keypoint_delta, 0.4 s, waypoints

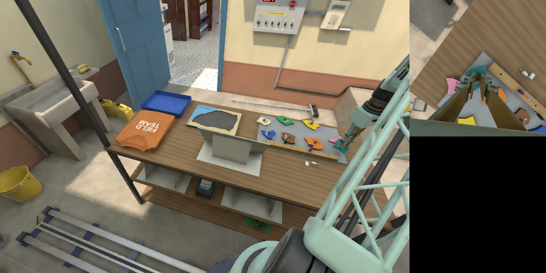R 793 736 671, 1 100 1, -96 1 -26, 14. Base. Camera 826, 0 71 70, 100 0 0

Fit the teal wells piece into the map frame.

R362464548484500491509499506 B500500500
